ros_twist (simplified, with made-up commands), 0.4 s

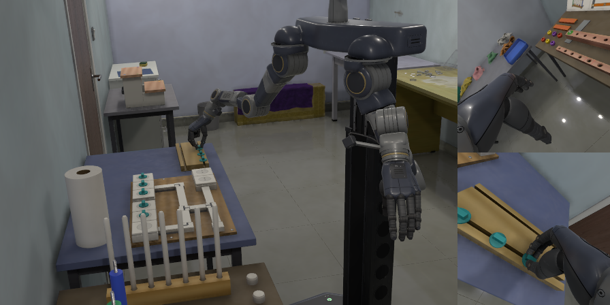R 249 -745 44, 0 0 -100, 97 -25 0, 6, tips 15 36 124, 24 57 125, 6 57 125, -10 40 62, -21 39 56. L 268 537 216, 0 0 -100, -50 -87 0, 96, tips 15 12 123, 21 -106 124, 4 -106 125, -13 -107 122, -28 -104 102. Base. Camera 1021 1361 772, -38 -87 -33, -91 42 -6

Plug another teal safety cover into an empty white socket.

right_twist: {linear: {x: 0.002, y: -0.001, z: 0.024}, angular: {x: 0.00, y: 0.00, z: 0.00}}
right_gripper: {position: 0.000}
right_thumb: {thumb_x: 0.000, thumb_y: 0.000, thumb_z: 0.000}
right_index: {index_x: 0.000, index_y: 0.000, index_z: 0.000}
right_middle: {middle_x: 0.000, middle_y: 0.000, middle_z: 0.000}
right_ring: {ring_x: 0.000, ring_y: 0.000, ring_z: -0.006}
right_little: {little_x: -0.001, little_y: 0.000, little_z: -0.004}
left_twist: {linear: {x: 0.000, y: 0.000, z: 0.000}, angular: {x: 0.00, y: 0.00, z: 0.00}}
left_gripper: {position: 0.096}
left_thumb: {thumb_x: 0.000, thumb_y: 0.000, thumb_z: 0.000}
left_index: {index_x: 0.000, index_y: 0.000, index_z: 0.000}
left_middle: {middle_x: 0.000, middle_y: 0.000, middle_z: 0.000}
left_ring: {ring_x: 0.000, ring_y: 0.000, ring_z: 0.000}
left_little: {little_x: 0.000, little_y: 0.000, little_z: 0.000}
cmd_vel: {linear: {x: 0.000, y: 0.000}, angular: {z: 0.000}}
